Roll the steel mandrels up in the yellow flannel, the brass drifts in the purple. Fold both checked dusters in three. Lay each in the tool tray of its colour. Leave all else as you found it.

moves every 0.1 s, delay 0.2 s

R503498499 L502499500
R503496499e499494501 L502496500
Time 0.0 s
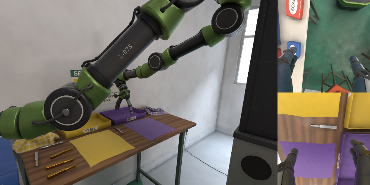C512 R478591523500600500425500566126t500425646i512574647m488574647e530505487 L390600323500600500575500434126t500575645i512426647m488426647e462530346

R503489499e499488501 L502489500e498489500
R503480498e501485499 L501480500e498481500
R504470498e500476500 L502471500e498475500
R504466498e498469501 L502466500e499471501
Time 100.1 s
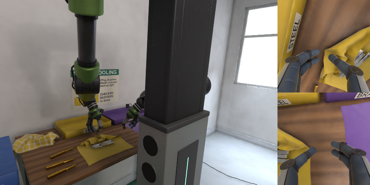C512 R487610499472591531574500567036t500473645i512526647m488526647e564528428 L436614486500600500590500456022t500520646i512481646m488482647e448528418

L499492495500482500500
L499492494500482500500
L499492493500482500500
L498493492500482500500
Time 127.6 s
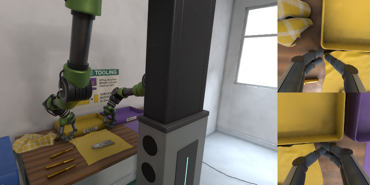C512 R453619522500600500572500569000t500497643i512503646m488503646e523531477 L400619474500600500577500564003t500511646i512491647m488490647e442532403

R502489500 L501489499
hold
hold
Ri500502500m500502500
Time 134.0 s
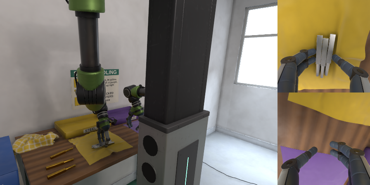C512 R496611501485598508413483547030t500476645i512523647m488523646e552534448 L454622467500600500557500418037t500528646i512474647m488474647e457533402

Lt500493498i500505498m500507498
Lt500488497i500508498m500510498
Lt500488497i500509498m500510498
Lt500488497
hold
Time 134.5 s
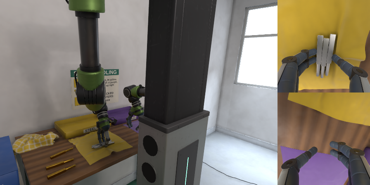C512 R496611501485598508413483547030t500476645i512523647m488523646e552534448 L454622467500600500557500418035t500528645i512475646m488475647e457533402

hold
hold
Lm500510497
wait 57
L501499499
L501498499
L501497499
L500496499
hold
hold
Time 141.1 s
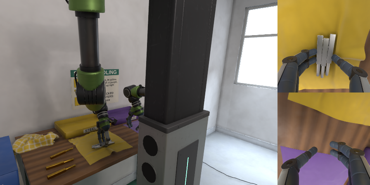C512 R496611501485598508413483547030t500476645i512523647m488523646e552534448 L455621467500600500557500418035t500528645i512475647m488476647e457534402

hold
hold
hold
hold
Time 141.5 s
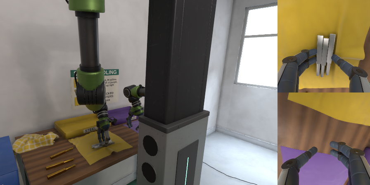C512 R496611501485598508413483547030t500476645i512523647m488523646e552534448 L455621467500600500557500418035t500528645i512475647m488476647e457534402

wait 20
L501499499500498501500
L502498498500497501500
L504498496500496500500
L506498494500495500500
L508499491500493500500
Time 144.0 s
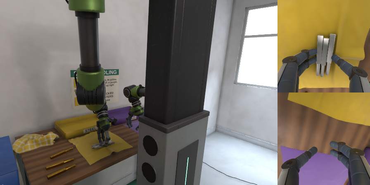C512 R496611501485598508413483547030t500476645i512523647m488523646e552534448 L455621467500600500559500419035t500528645i512476647m488476647e457534401

L509500490500492500500
L508501490500493500500t500491498
L507503491500495500500t500493498i500507498m500508498
L505504493m500509498
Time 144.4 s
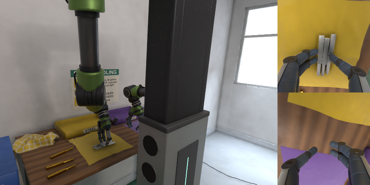C512 R496611501485598508413483547030t500476645i512523647m488523646e552534448 L457620464500600500564500423027t500522644i512478646m488478646e458534398

L504506495
Li500508498
hold
hold
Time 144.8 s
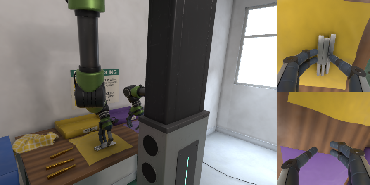C512 R496611501485598508413483547030t500476645i512523647m488523646e552534448 L458620463500600499567500426027t500522644i512477646m488478646e458534396

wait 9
Lt500494499
hold
hold
hold
Lt500495499i500506498m500507498
Lt500498500i500502500m500503500
Lt500501500i500499500m500499500
Lt500503500i500498500m500498500
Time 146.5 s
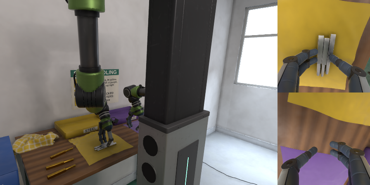C512 R496611501485598508413483547030t500476645i512523647m488523646e552534448 L458620463500600499567499426027t500522643i512477646m488477646e458534396

Lt500505501i500498500m500498500
Lt500507501i500497499m500497499
Lt500513503i500492500m500492500
Lt500516504i500492500m500491500
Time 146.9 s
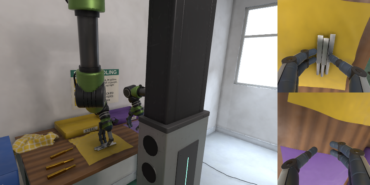C512 R496611501485598508413483547030t500476645i512523647m488523646e552534448 L458621463500600499567499426031t500521642i512474647m488474647e458534396

Lt500516503i500495500m500495500
Lt500511502i500499500
Lt500499500m500501500
Lt500495500
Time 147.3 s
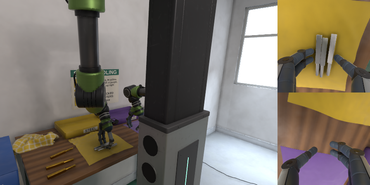C512 R496611501485598508413483547030t500476645i512523647m488523646e552535448 L458622462500600499567500426055t500538646i512467646m488466647e458535396

L501499499t500494499
hold
hold
Lt500499500
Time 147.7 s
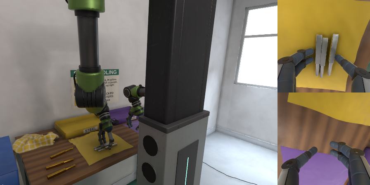C512 R496611501485598508413483547030t500476645i512523647m488523646e552534448 L459621462500600500567500425051t500535645i512467646m488467647e458535396

hold
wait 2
L500493499
L500487499
L500484499t500499500
